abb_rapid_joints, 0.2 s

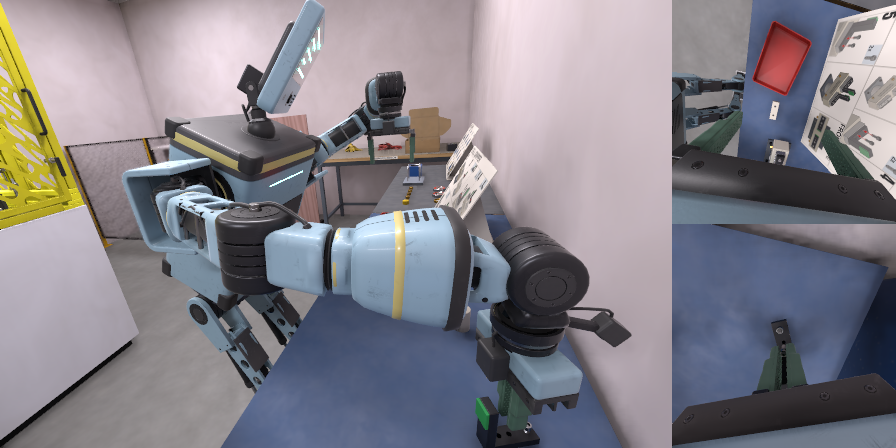R joints 116 32 -98 46 -84 85 -14, 663 -355 50, 0 0 -100, 47 -89 0, 8. L joints 145 56 -88 118 119 -105 -20, 383 253 272, 0 -1 -100, 100 6 0, 110. Torso joints 423. Base. Camera 595 -678 430, -39 85 -35, 92 38 -10
T_ROB_R: MoveAbsJ [116.2,31.5,-98.0,45.9,-84.1,85.4,-13.7], vmax, fine, tool0;
T_ROB_R: g_MoveTo 8.4;
T_ROB_L: MoveAbsJ [145.5,56.0,-88.2,117.8,118.8,-104.8,-20.3], vmax, fine, tool0;
T_ROB_L: g_MoveTo 110.0;
Set_torso [423.2];
Set_base [0.0,0.0,0.0];

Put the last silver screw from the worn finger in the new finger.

T_ROB_R: MoveAbsJ [114.9,31.7,-98.1,46.2,-84.4,84.1,-13.5], vmax, fine, tool0;
T_ROB_R: g_MoveTo 0.4;
